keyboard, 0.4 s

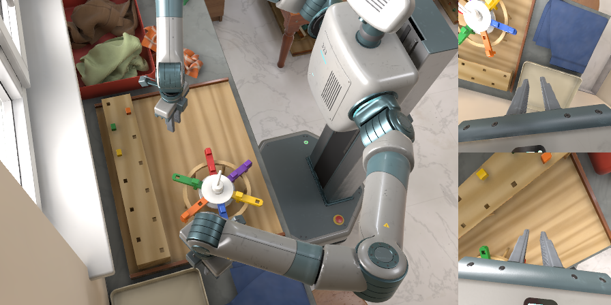R -82 1320 782, 1 100 0, 44 0 90, 28. L 23 1175 291, 0 100 0, 68 0 -74, 28. Base. Camera 1465, 7 89 46, 100 -7 0

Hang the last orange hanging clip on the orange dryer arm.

R> a81 f10 w40 e23
